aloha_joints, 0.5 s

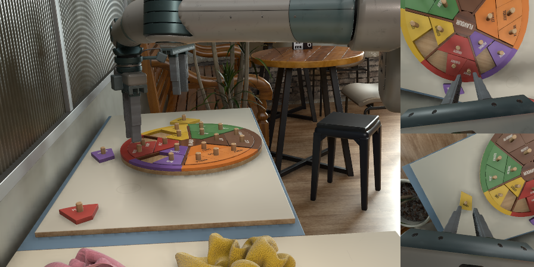R joints 91 41 -89 78 -90 91 -131, 709 -326 885, 0 0 -100, 22 98 0, 36. L joints 93 7 -103 64 -84 81 -82, 724 13 838, 2 3 -100, -67 74 1, 36. Torso joints 616. Base. Camera 192 1117 1198, 29 -91 -29, -96 -29 -6
[1.632, 0.127, -1.792, 1.118, -1.463, 1.419, -1.430, 0.28, 1.585, 0.723, -1.552, 1.358, -1.570, 1.596, -2.284, 0.28, 0.616, 0.000, 0.000, 0.000]

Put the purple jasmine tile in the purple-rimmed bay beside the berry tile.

[1.621, 0.008, -1.880, 0.922, -1.667, 1.281, -1.774, 0.28, 1.578, 0.723, -1.554, 1.359, -1.574, 1.588, -2.284, 0.28, 0.622, 0.000, 0.000, 0.000]
